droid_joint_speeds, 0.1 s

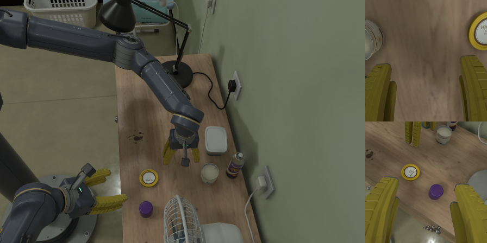R joints 61 48 -62 133 -147 75 11, 543 -95 223, 51 57 -65, 75 -66 2, 73. L joints 72 21 -73 71 -142 111 -59, 702 119 76, -1 -7 -100, -94 -34 3, 86. Camera 749 -390 1093, -6 55 -84, 98 21 7

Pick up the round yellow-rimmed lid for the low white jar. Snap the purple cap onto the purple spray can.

[-0.47, -0.04, 0.00, -0.39, -0.07, -0.67, -0.11, 0.35, 0.00, -0.02, -0.30, 0.64, -0.01, 0.00, 0.82, 0.22]
